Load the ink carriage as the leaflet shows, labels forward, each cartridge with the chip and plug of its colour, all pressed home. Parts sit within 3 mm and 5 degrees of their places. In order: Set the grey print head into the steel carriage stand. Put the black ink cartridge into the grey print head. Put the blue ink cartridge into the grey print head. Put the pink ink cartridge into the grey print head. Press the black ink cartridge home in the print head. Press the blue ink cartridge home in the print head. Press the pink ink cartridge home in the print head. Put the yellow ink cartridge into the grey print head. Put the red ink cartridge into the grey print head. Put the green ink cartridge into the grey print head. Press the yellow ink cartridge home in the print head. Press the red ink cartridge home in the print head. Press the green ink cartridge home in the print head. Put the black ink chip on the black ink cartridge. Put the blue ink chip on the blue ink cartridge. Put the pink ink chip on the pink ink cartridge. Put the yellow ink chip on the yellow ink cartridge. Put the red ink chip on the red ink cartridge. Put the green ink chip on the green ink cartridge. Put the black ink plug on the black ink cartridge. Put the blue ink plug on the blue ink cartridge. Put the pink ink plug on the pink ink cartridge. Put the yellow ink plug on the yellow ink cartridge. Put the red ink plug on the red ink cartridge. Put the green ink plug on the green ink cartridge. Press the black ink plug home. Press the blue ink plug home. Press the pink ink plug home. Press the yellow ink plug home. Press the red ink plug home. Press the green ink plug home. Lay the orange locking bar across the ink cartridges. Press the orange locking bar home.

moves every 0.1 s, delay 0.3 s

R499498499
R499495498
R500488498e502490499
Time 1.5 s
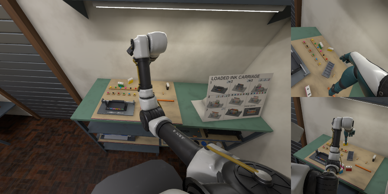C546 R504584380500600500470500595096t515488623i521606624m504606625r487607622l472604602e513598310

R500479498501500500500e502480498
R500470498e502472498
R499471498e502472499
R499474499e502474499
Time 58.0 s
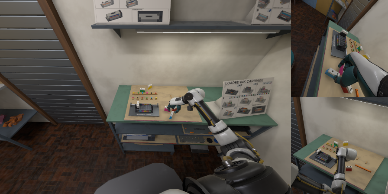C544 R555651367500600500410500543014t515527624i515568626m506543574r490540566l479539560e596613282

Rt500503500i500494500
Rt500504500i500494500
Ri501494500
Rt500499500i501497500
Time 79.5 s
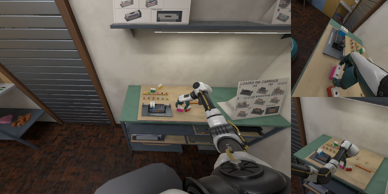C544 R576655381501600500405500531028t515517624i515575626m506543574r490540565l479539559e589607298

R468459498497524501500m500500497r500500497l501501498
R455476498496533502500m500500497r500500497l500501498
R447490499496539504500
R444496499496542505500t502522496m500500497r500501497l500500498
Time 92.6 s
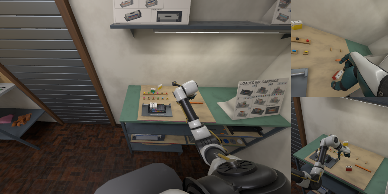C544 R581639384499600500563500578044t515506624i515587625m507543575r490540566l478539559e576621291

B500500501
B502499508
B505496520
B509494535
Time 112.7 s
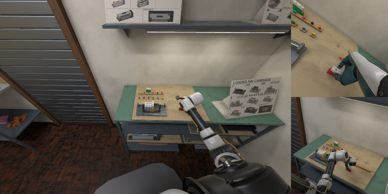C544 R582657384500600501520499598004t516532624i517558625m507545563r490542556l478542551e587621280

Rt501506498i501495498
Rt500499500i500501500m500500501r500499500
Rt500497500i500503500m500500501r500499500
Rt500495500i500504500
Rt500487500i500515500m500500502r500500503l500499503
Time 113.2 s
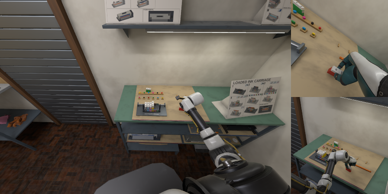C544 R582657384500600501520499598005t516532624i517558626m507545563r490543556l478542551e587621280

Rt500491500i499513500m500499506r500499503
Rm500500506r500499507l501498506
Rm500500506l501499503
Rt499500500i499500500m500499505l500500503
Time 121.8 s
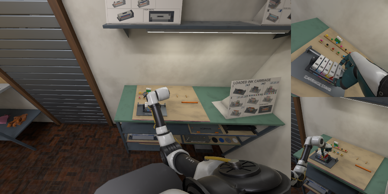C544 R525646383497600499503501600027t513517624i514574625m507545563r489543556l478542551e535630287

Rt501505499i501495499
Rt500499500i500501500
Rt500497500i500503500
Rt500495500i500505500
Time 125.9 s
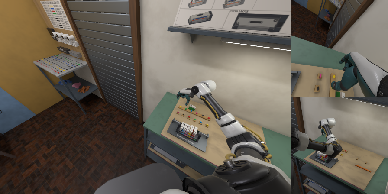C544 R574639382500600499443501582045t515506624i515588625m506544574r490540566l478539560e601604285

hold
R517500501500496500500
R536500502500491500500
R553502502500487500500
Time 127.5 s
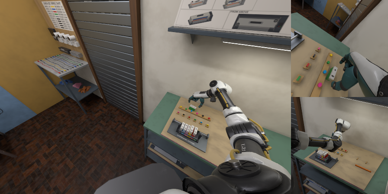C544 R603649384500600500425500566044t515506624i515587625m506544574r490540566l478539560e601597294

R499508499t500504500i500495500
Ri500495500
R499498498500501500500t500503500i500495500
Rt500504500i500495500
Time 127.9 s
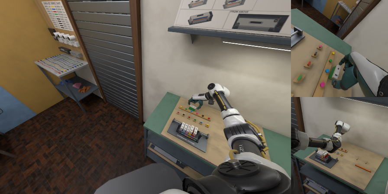C544 R603655384500600500425501566035t515512624i515580625m506544574r490540566l478539560e599599294

Rt500504500i500495500
Rt501505500i501495500
R499494499t501512499i502487498m500500497r500501498l501501498
R499489499t501520496i502480495r500500497
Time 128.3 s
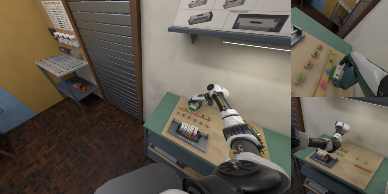C544 R603656384500600500426501567029t515515624i515576625m506544574r490540566l478539560e599600294

R498473498t501520496m500500497l501501497
R494455497500501500500t501522496i502479495m500500497r500500497
R483450495500505500500m500500497r500500497l501500498
R468460490500509500500m500500497r500500497l500500498
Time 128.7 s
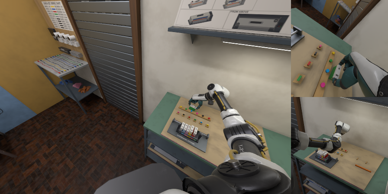C544 R603654384500600500426501567027t515516624i515574625m506544571r490540564l479540558e601598293

R457468487500512500500m500500497r500500497l500500498
R457477488500511500500
R464488490500509501500m500500497r500501497l500501498
R476496494500506501500
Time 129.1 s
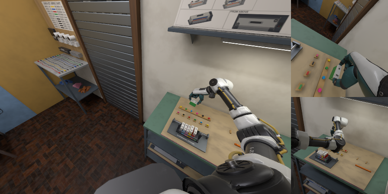C544 R594636382501600500432501573027t515516625i514574625m506544568r490540560l479540555e611590285

hold
Rm500501498r500501499l500501498
hold
R499498499
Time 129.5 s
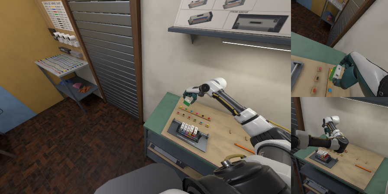C544 R582632379501600500440501580027t515516625i514574625m506544564r490541558l478541553e613589282

Rr500501499 B501502496
B503506487
R498498499 B506511474
B510516461
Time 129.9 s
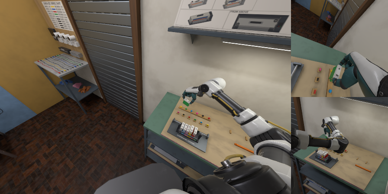C544 R582632379500600500440500580027t515516625i514574625m506545563r490542557l478542551e613589282

B513521449
B516525440
B518528432
B520530425
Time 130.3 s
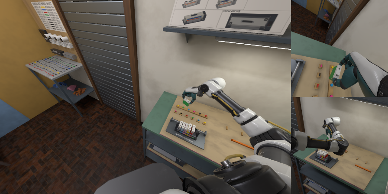C544 R581632379500600500440500580027t515516625i514574625m506545563r490542556l478542551e612589282

B521531422
B522533418
B522533419
B521532421
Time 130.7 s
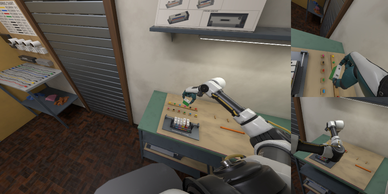C544 R581632379500600500440500580027t515516625i514574625m506545563r490542556l478542551e612589279

B520530426
B517527434
B515523442
B512519453
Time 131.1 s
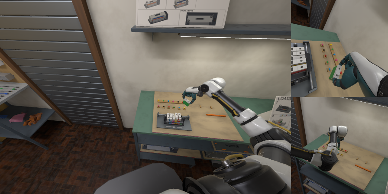C544 R582632379500600500440500580027t515516625i514574625m506545563r490542556l478542551e613589280

B510515463
B506510475
hold
hold
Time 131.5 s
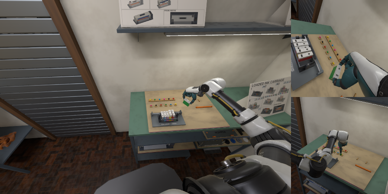C544 R582632379500600500440500580027t515516625i514574625m506545563r490542556l478542551e613589281

hold
hold
hold
hold
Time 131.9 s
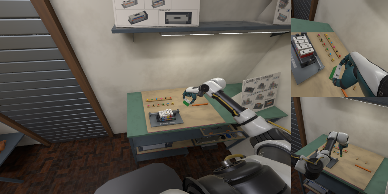C544 R582632379500600500440500580027t515516625i514574625m506545563r490542556l478542551e613589282

hold
hold
hold
R480499499500510500500
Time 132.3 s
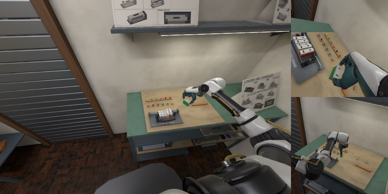C544 R581632379500600500440500580027t515516625i514574625m506545563r490542556l478542551e613589282

R460498495500521501500
R450497482499527505500
R453498468497528509500
R461509463496524511500
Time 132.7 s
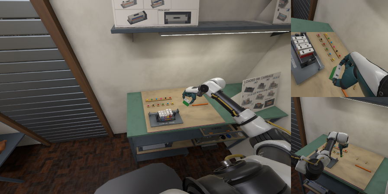C544 R576633378500600499448501585027t515516625i514574625m506545563r490542556l478542551e609596282

R472522467497518511500
R485526480498510507500
R494522491499504503500
R499515498
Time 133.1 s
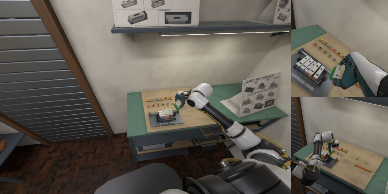C544 R560635367488599498481500598027t515516625i514574625m506545563r490542556l478542551e609603273

R501508500
hold
hold
R503488502
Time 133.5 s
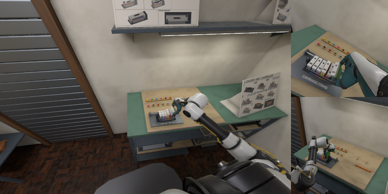C544 R556641363483598498487499599027t516517625i515574625m506545563r490542556l478542551e607608270

R508478506499501498500t498522495r499501500
R521476516500504496500
R535483527500508494500
R548490537501511492500
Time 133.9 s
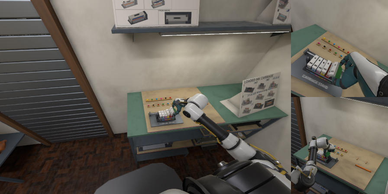C544 R557639363483599498487500599027t516517625i514574625m506545563r490542556l478542551e609604271

R554495542500512491500
R550499538500511494500t502521496
R542499531500509499500
R527499518502505508500
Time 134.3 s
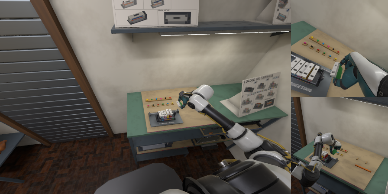C544 R573634375491600500499500600027t513517624i514574625m506545563r489543556l478542551e607602279

R514498507503502516500
R506499499503501522500
R503499498503501525500
R502499498504501527500
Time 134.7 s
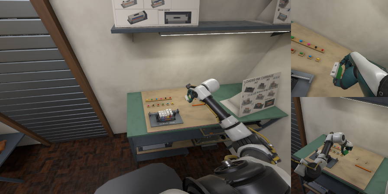C544 R588634386487599501509501600027t513517624i514574625m506545563r489543556l478542551e609597281

R503501499504501528500t503521496
R504512499504501527500
R503526499504501524500
R502540499503501520500
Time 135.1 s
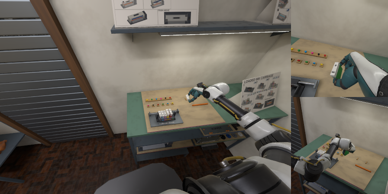C544 R588634386458591504510500599027t514517624i514574625m506545563r489543556l478542551e616586279

R500549499502501515500
R498543499501500509500
R497531498
R498515498
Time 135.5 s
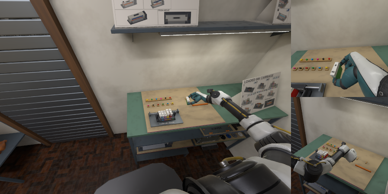C544 R589646386428569510512499599027t515517624i514574625m506545563r489543556l478542551e610596280

R499504498
hold
hold
R499501499
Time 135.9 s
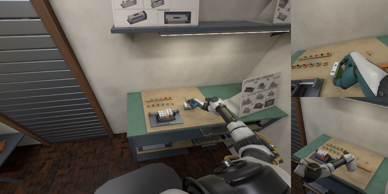C544 R589658386424565510512499599027t515517624i514574625m506545563r489543556l478542551e605602282

R499504500
R499505500499500500500
R499504500
R500502499
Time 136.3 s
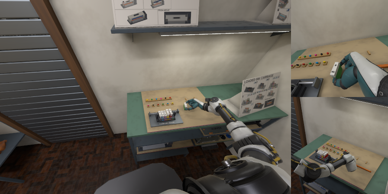C544 R589659386425565510512499599027t515517624i514574625m506545563r489543556l478542551e604603283

R501501498
hold
R500498499
hold
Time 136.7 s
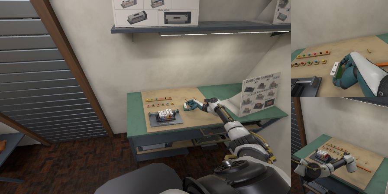C544 R589661386425565509512500599027t515517624i514574625m506545563r489543556l478542551e603604284

hold
Rt500516497i502484497
Rt500506499i501495499
Rt500499500i500501500
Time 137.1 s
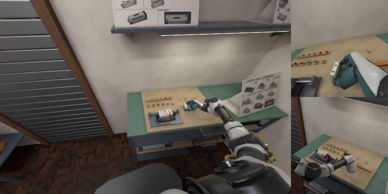C544 R590661386425565509512500599027t515517624i514574625m506545563r489543556l478542551e603604284

Rt500497500i500503500
Rt500495500i500505500
Rt500488500i500513500m500499505r500498503l501498502
Rt500492500i500511500m500498507r500499503l501497503
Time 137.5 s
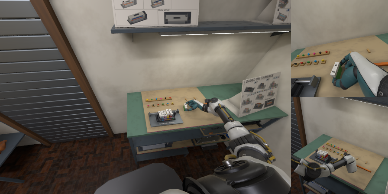C544 R590661386425565509512500599031t515514624i514576625m506545563r489543556l478542551e603604284

Rt500496500i501506500m500498508r500498507l500499504
Rm500500506r500500504l500499503
Rm500501504r500500504
Rl501500502
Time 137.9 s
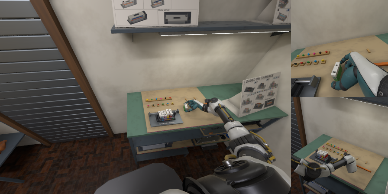C544 R590661386425565509512500599044t515505625i515588625m506543569r490541560l478539554e603604284

Rm500500502r500500502l501500502
R499497499m500500501r500500502
R499493499l500500502
R499486499r500499501
R499476499
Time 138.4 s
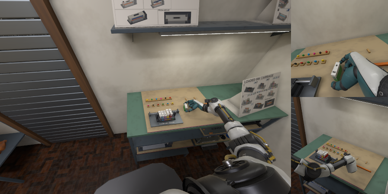C544 R590661386425565509512500599044t515506625i515587625m506543574r490541564l478539557e603604284

R499470498l501500501
R499473498
R498480499
R498489499
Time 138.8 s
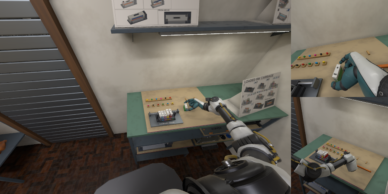C544 R590655386425565509512500599044t515506625i515587625m506543574r490540566l478539559e607600282

hold
R499499499
hold
R499498499499500498500
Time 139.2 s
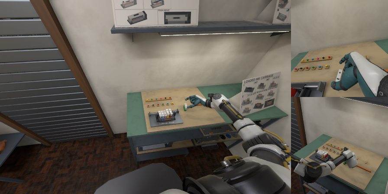C544 R590648386425565509512500599044t515506625i515587625m506543574r490540566l479539559e610596281

R498498499498500490500
R496497499498500481500
R494496499498500475500
R494495500497500473500
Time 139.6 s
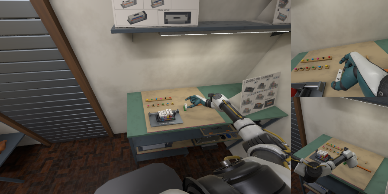C544 R590649386426567509512500599044t515506625i515587625m506543574r490540566l479539559e610596280

R494496500497500473500
R494497501497499472500
R494498501497499468500
R494498501497500467500
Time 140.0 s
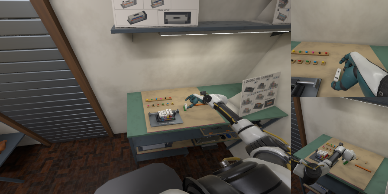C544 R589649386453588505512500599044t515506625i515587625m506543574r490540566l479539559e609599278

R495498500497501476500
R497498499498500487500
hold
R500499499
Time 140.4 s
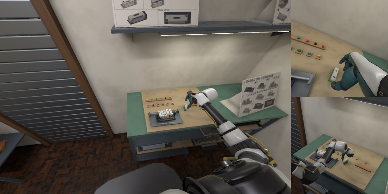C544 R589649386493600501512500599044t515506625i515587625m506543574r490540566l479539559e597612282

hold
R499499499500500499500
hold
hold
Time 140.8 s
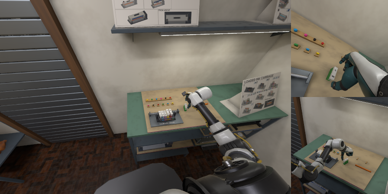C544 R589649386499600500512500599044t515506625i515587625m506543574r490540566l479539559e596613283

R498507500t500504500i500495500
R499515500
R499517499t500504500i500495500
R499512499t500503500i500495500
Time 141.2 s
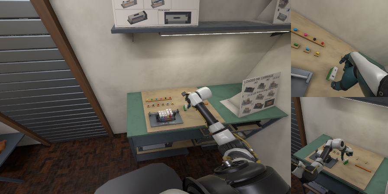C544 R589649386500600500512500599044t515506625i515587625m506543574r490540566l479539559e595614283

R499507499t500503500i500495500
Rt500503500i500495500
Rt500504500i500495500
R499498499t500504500i500495500
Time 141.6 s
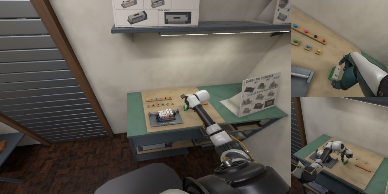C544 R589656386500600500512500599036t515511625i515580625m506543574r490540566l479539559e592616282

Rt500504500i500495500
R499498499t500501500i500499500
R499496499t501508499i501492498m500500499r500500499l500500499
R499492499t501516498i501484497m500500497r500500497l500500497
